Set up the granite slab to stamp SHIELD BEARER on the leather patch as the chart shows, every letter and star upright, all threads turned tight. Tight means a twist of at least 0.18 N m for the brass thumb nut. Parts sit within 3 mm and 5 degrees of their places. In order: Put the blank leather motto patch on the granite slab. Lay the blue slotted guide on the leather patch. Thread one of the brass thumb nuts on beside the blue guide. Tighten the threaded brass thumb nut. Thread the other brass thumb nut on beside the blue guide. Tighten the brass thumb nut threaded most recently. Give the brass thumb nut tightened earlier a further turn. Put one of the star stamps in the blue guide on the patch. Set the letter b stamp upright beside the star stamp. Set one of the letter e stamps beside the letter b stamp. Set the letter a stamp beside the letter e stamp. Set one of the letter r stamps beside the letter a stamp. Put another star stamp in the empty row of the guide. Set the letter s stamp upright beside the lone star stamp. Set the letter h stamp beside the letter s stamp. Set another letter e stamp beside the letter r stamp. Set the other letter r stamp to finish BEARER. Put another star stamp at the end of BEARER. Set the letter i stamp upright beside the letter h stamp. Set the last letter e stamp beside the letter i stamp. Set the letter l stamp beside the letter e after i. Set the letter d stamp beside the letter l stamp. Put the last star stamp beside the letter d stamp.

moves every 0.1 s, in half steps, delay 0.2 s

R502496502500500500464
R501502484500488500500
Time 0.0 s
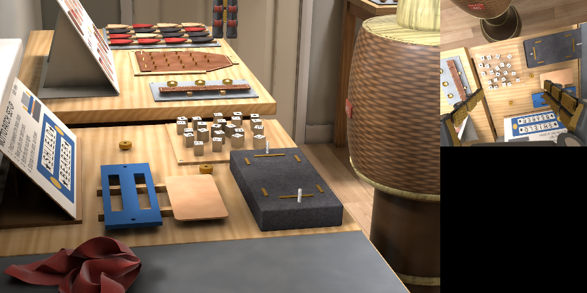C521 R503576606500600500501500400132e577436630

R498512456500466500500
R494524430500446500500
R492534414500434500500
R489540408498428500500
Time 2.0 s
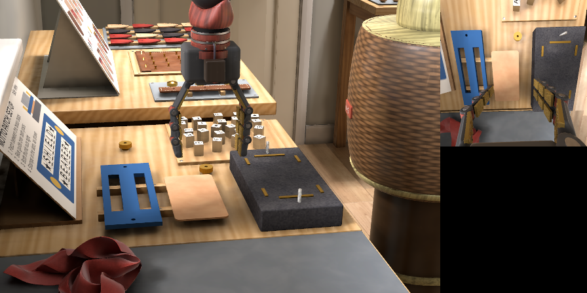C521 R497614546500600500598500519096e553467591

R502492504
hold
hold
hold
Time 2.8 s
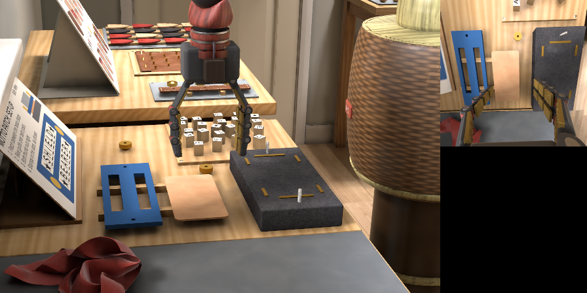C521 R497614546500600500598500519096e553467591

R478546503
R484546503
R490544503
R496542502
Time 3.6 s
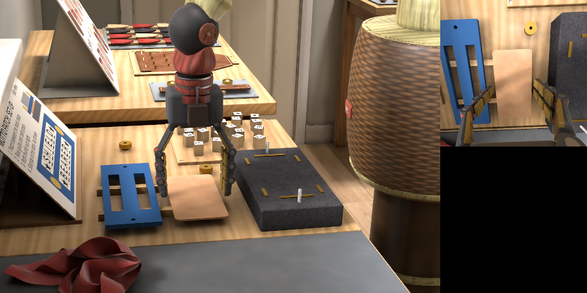C521 R491634546500600500598500518096e544482587

hold
R502496502500502500488
hold
hold
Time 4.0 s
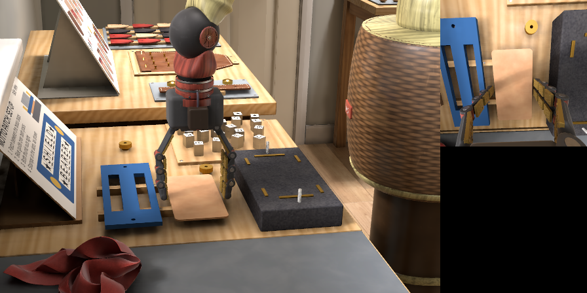C521 R491634546500600500598500518096e543483587

hold
hold
hold
hold
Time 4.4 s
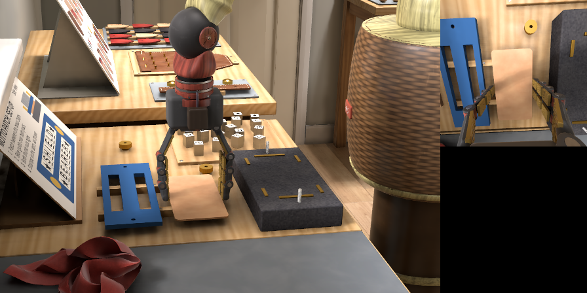C521 R491634546500600500599500517090e543483587

R502496502500500500492
hold
hold
hold
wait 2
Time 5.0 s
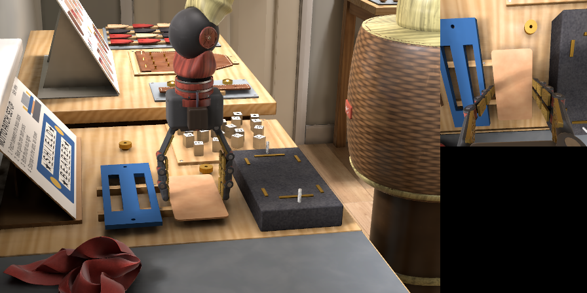C521 R491634546500600500599500517089e543483587

hold
hold
R502496504
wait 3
R502468502
R506440502
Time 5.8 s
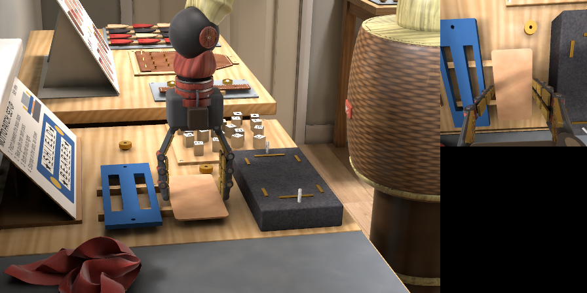C521 R491634546500600500599500517089e543483587

R522422507
R549428514
R573454518
R589480523
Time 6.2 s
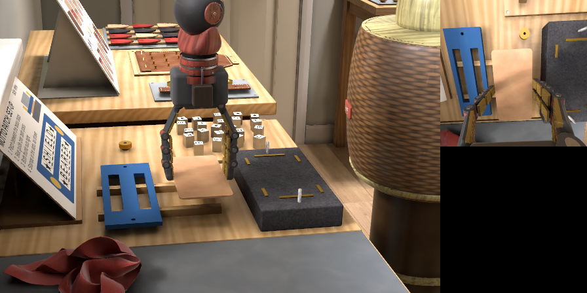C521 R494623547500600500599500517089e547475589

R597496525
R597496525
R598498527
R593502525
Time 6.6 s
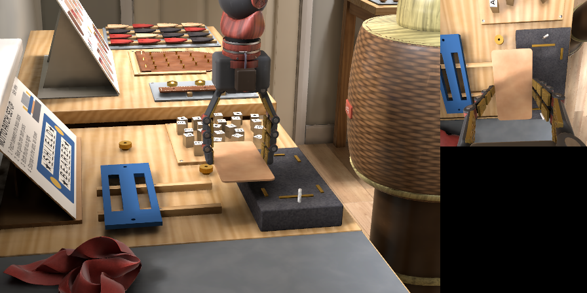C521 R512619552499600500599500517089e557465592

R569518521
R539532512
R516526505
hold
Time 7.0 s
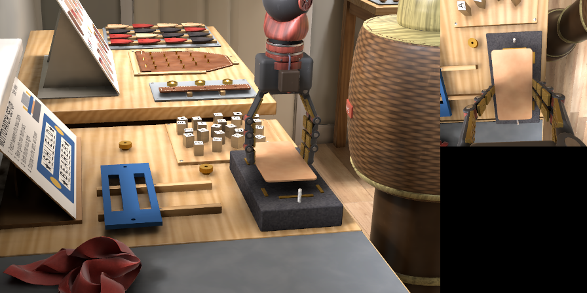C521 R529622557500600500599500517089e565460592

R502496502
hold
hold
hold
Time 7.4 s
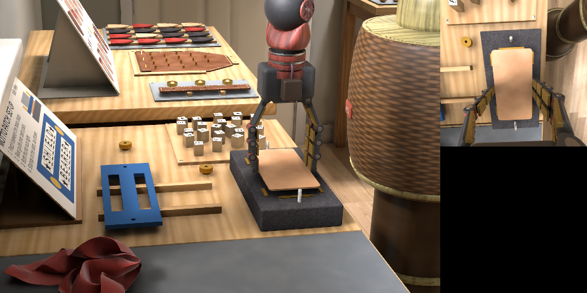C521 R530625557500600500599500517089e564462591

R502502502
R502508500500500502500
R502508502
R502504502
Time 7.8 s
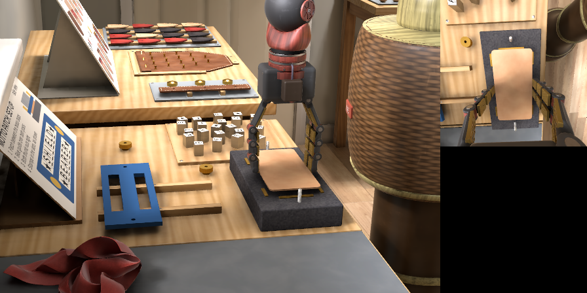C521 R530626557500600500599500517089e564463590

R502502502
R502504502
hold
R502502502
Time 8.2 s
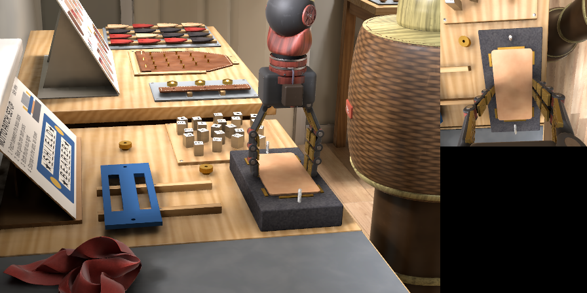C521 R530627557500600501599500517089e564464590

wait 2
R502496500
R500494500
R502496500
R502500502
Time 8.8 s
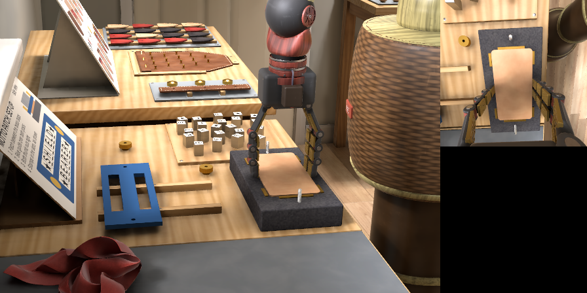C521 R530627556500600501599500517089e563464590

R502502502
hold
hold
hold
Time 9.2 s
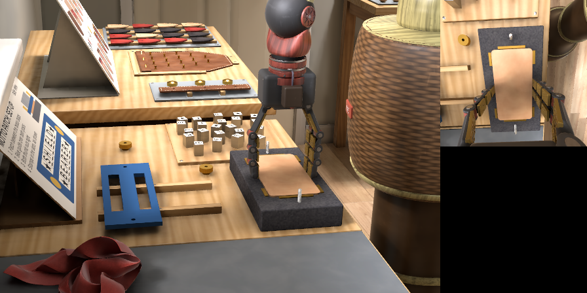C521 R530628556500600500599500517089e563465590

R502498502500500500513
hold
hold
hold
hold
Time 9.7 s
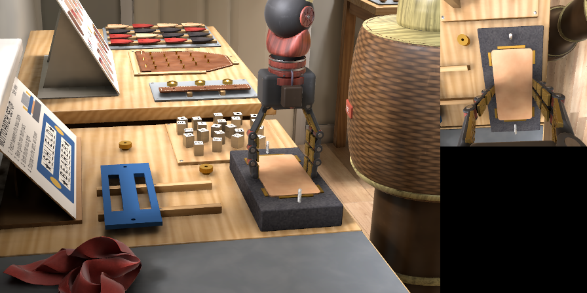C521 R530628556500600499599500517089e563465590

hold
hold
hold
R494482500
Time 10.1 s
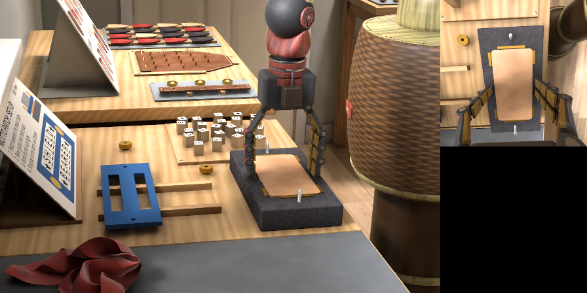C521 R530628556500600500599500517102e563465590

R482454499
R456448496
R422468494
R397492489502500500500
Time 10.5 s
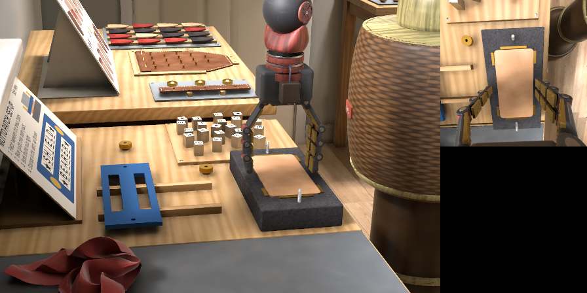C521 R527622556500600500599500517102e564461593

R387498488
R387498488
R391494490
R393494489
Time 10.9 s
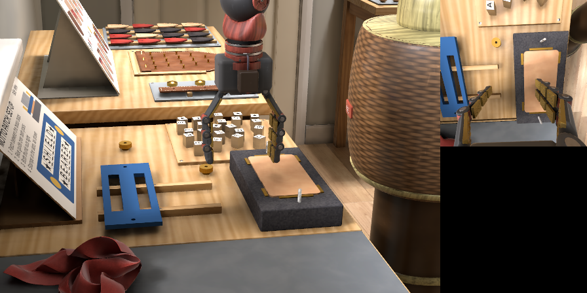C521 R508621554501600501599499517102e555466593

R391494490
R389498488
R389498488
R403506491
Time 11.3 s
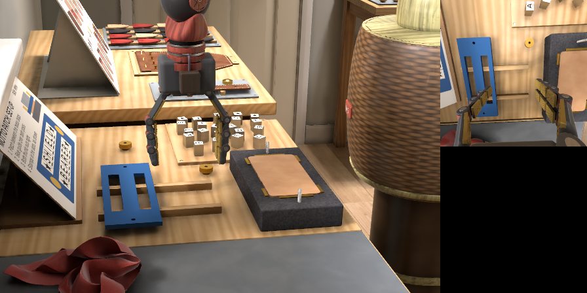C521 R485620551501600501599499517102e544475593

R430520494
R460524498
hold
R500498502
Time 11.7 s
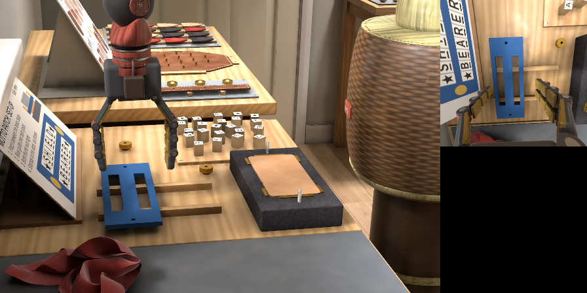C521 R464623548501600501599499517102e534488592

hold
hold
R502514500
R502530500
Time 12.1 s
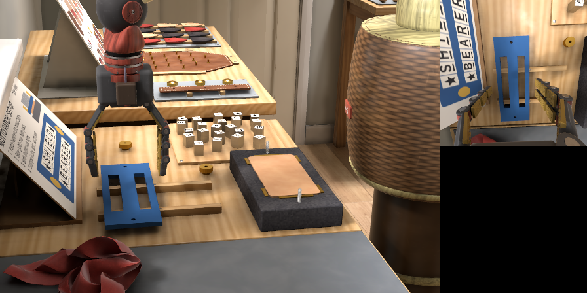C521 R462624548500600501599500517102e533490592

R502540500
R502534502
R504520502
R504506504
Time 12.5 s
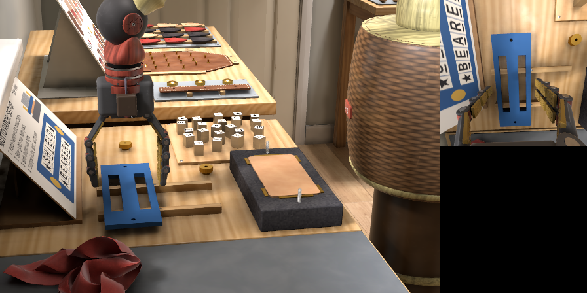C521 R462631547500600501599500517102e531496590

hold
hold
hold
R500496500498500500483
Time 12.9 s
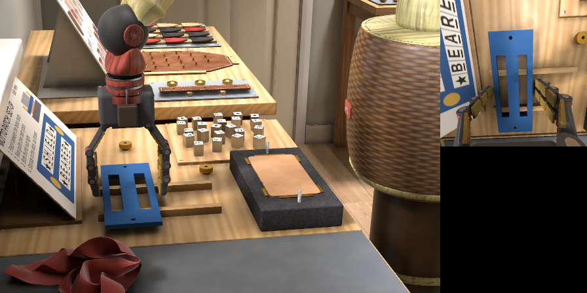C521 R462634548500600501599500517102e531496590

hold
R502496502
hold
hold
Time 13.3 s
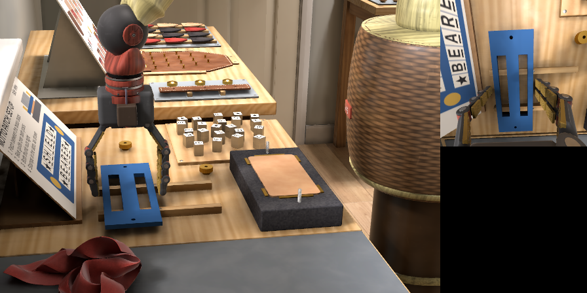C521 R462634547500600500599500517102e531496590

hold
hold
hold
R502496502500500500492
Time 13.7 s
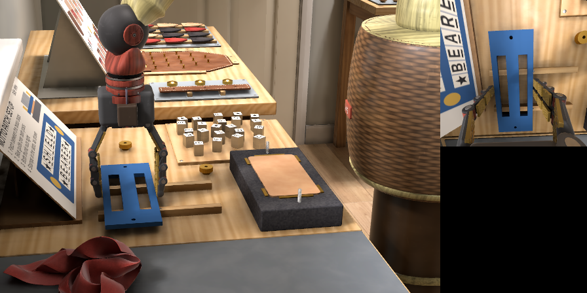C521 R462634548500600500599500517092e531496590

hold
hold
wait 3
R502464502
R504430502
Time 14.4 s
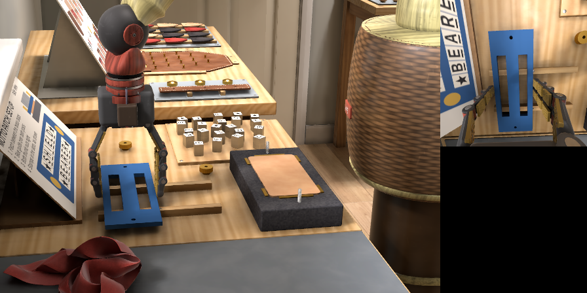C521 R462634548500600500599500517091e531496590

R518406503
R544410508
R575440510
R599474513
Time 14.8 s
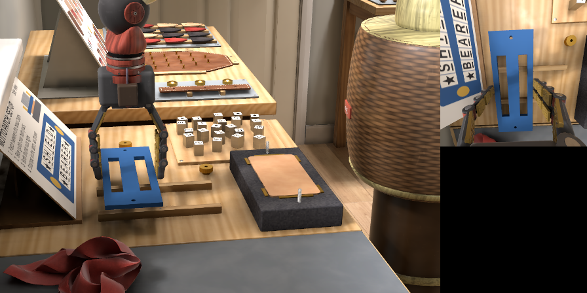C521 R464620548499600499599501517091e537483593

R611498514
R611496514
R611496514
R611494516
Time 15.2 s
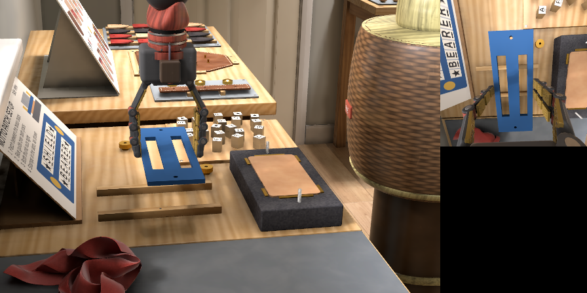C521 R482616550499600499599501517091e545473594

R611496516
R611496514
R611496514
R607498515
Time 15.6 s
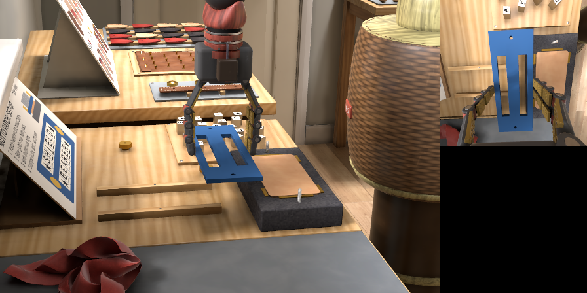C521 R508616554499600500599501517091e559462595

R585514512
R559528509
R528520505
hold
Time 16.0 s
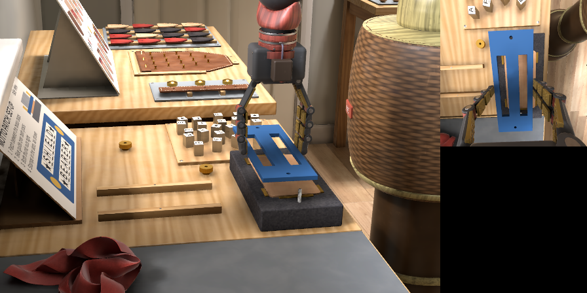C521 R528618556499600500599501517091e567459594

R502494502500500500500
hold
R502496502
hold
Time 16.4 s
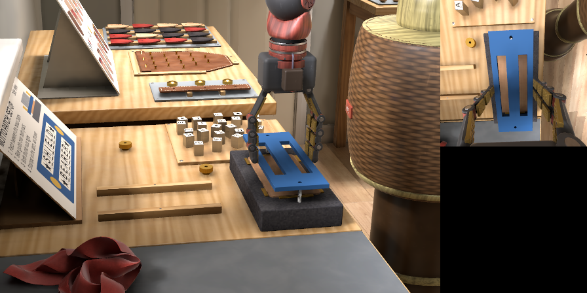C521 R530620556500600500599500517091e567460593

R500498502
R502502500
R502506502
R502508502
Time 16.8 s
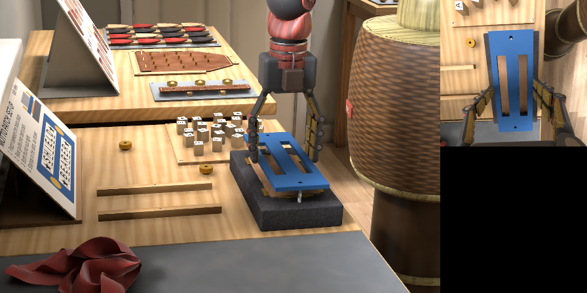C521 R530620556500600500599500517091e567460593

R502514502
R502518502
R502518502
R500510502
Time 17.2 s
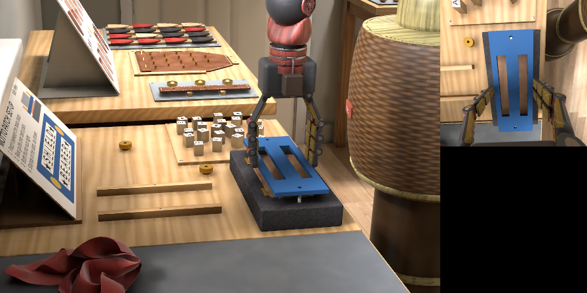C521 R530623556500600500599500517091e565462592

R502504502
hold
hold
R502498502500500500512
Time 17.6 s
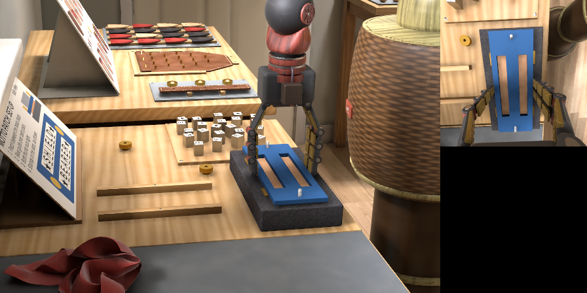C521 R530626556500600500599500517091e564464591

hold
hold
hold
R502498502
hold
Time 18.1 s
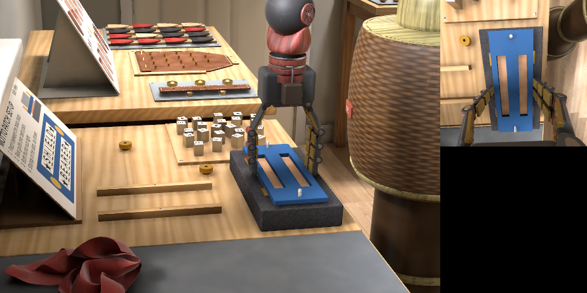C521 R530627556500600500599500517095e564464591

R502480502
R500452504
R483438515500492500460
R456446536500478500460
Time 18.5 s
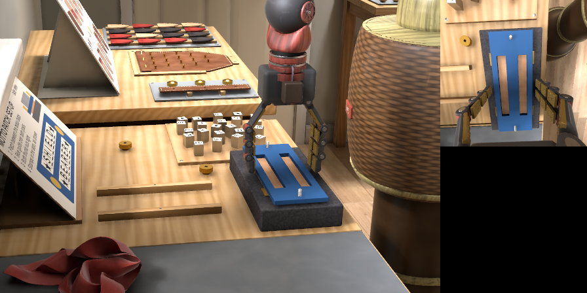C521 R530624556500600500599500517104e564463591

R433466552500468500460
R419486560500464500500
R415496562502462500460
R417498562502462502460
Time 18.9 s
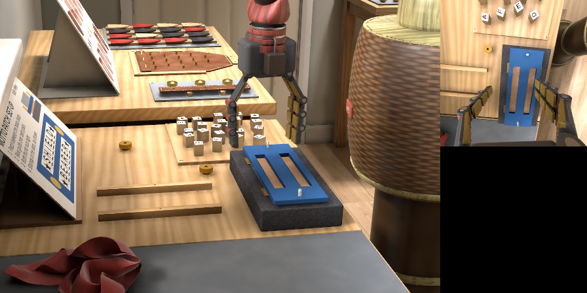C521 R519615564500600499594500534098e564457599

R419496562502462502460
R419496564500460502461
R417496564500460502500
R417498564500460502500
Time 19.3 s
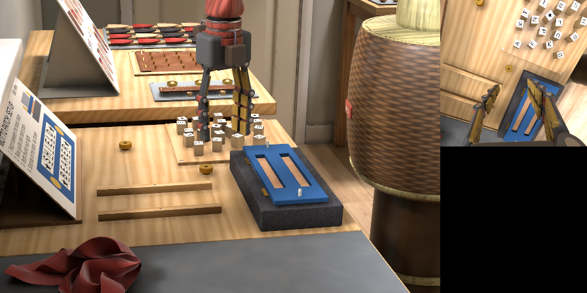C521 R501615577501600500581499559064e554460606

R417498562502460502500
R417498562502462502500
R417496564500462502500
R417496564500462502500
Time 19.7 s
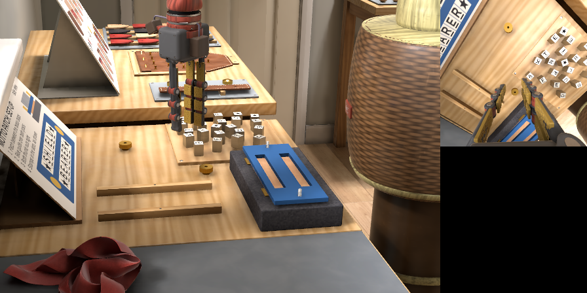C521 R483615590501600500560500580038e545464614

R417496564500460502500
R417496562500460502500
R425510558500464502500
R434532549500470502500
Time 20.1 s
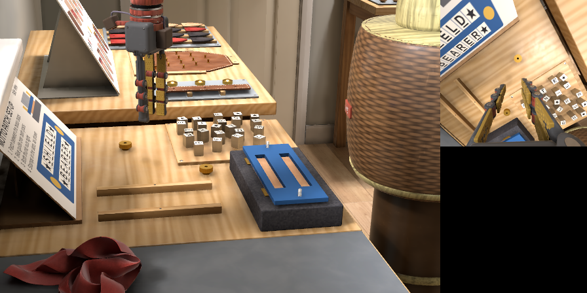C521 R465615603501600500535500594038e536469621

R458554534500480502500
R481566517
R500554504502498504500
R506524500
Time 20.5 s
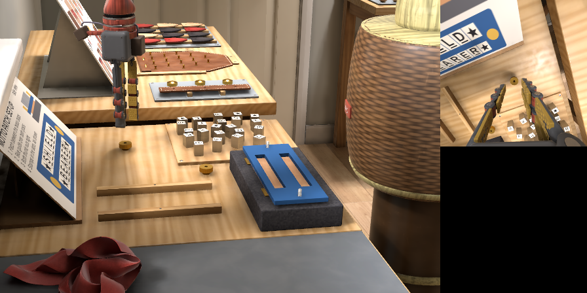C521 R452626612501600499516500599038e526482626

R504500498500500502500
hold
R502498502
R502504502
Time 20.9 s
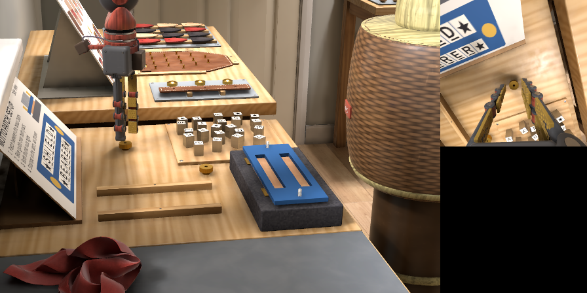C521 R452629612500600500516500599038e525484626

R506514502
R508522500
R506526500
R502520502500500500481
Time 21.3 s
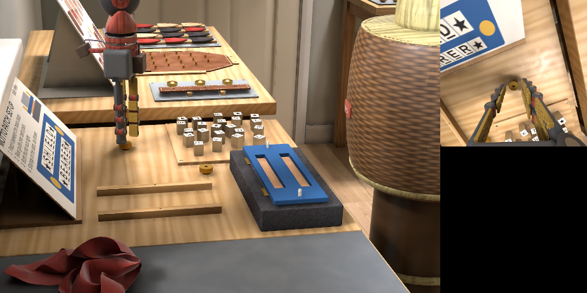C521 R453632612500600500516500599038e524486626

R502510502
hold
R504498502
hold
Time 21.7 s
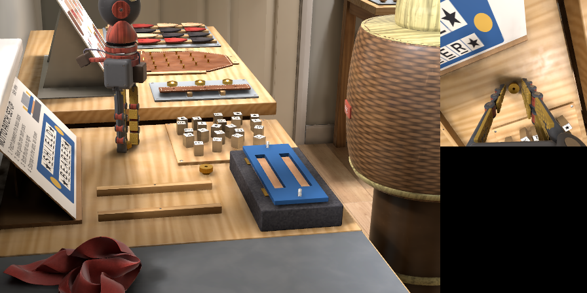C521 R453636612500600500516500599038e523488625

hold
hold
hold
R502496502500500500494
